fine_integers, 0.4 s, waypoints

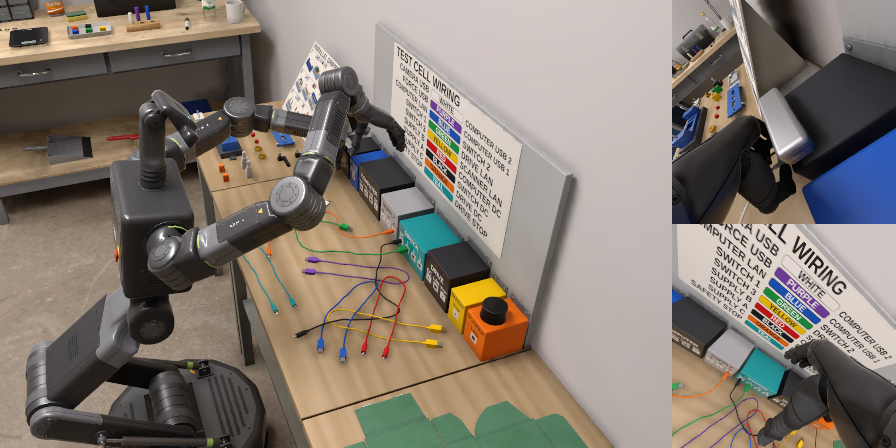R 593 -119 375, 0 0 -100, 100 0 0, 96, tips 15 -12 123, 21 106 124, 4 106 125, -13 107 122, -28 104 102. L 667 355 34, 8 1 -100, -7 -100 -1, 4, tips 17 -33 107, 18 -60 108, 7 -45 63, -10 -43 56, -22 -41 51. Base. Camera -3 -1412 1183, 29 75 -59, 93 -36 0
59277,-11887,37450,-22225,-22197,30,9600,1497,-1203,12307,2110,10563,12425,396,10632,12533,-1253,10667,12163,-2814,10435,10223,66674,35472,3354,-31264,1040,-1263,406,1728,-3324,10653,1838,-5961,10843,655,-4501,6254,-1017,-4254,5603,-2185,-4144,5130,0,0,0

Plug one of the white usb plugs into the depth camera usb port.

59294,-11893,37433,-22224,-22197,35,9600,1492,-1200,12307,2113,10562,12425,393,10631,12533,-1256,10666,12164,-2816,10434,10224,67869,35249,3480,-31250,351,-1353,0,2023,-5424,9270,2250,-3848,9405,655,-4503,6246,-1029,-4278,5567,-2129,-4100,5173,2,2,-3
